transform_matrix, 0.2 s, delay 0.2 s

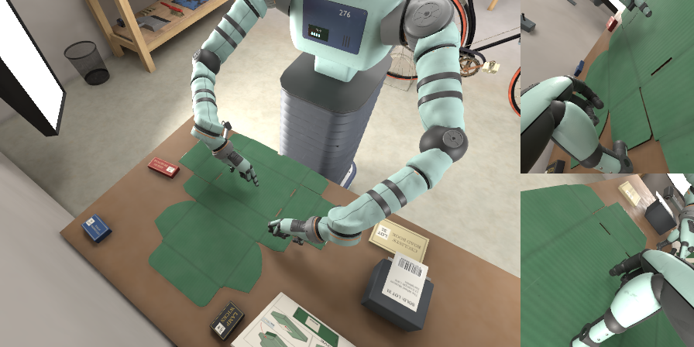R 505 -46 30, 0 0 -100, -1 100 0, 61, tips 13 -11 103, 13 89 104, 5 37 63. L 606 166 31, 20 -18 -96, -27 93 -23, 32, tips 13 -9 91, 13 -70 91, 5 -37 62. Base. Camera 850 299 761, -44 -35 -83, -57 82 -5
right matrix: -1.000 -0.005 -0.001 0.505 -0.005 1.000 0.001 -0.046 0.001 0.001 -1.000 0.030; gripper: 0.061; thumb: 0.013 -0.011 0.103; index: 0.013 0.089 0.104; middle: 0.005 0.037 0.063
left matrix: -0.940 -0.274 0.203 0.606 -0.311 0.934 -0.178 0.166 -0.140 -0.230 -0.963 0.031; gripper: 0.032; thumb: 0.013 -0.009 0.091; index: 0.013 -0.070 0.091; middle: 0.005 -0.037 0.062
base: 0.000 0.000 0.000

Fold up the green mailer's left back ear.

right matrix: -1.000 0.003 -0.002 0.503 0.003 1.000 0.001 -0.047 0.002 0.001 -1.000 0.005; thumb: 0.013 -0.010 0.103; index: 0.014 0.089 0.104
left matrix: -0.940 -0.275 0.202 0.606 -0.311 0.933 -0.179 0.167 -0.140 -0.231 -0.963 0.032; index: 0.012 -0.070 0.091
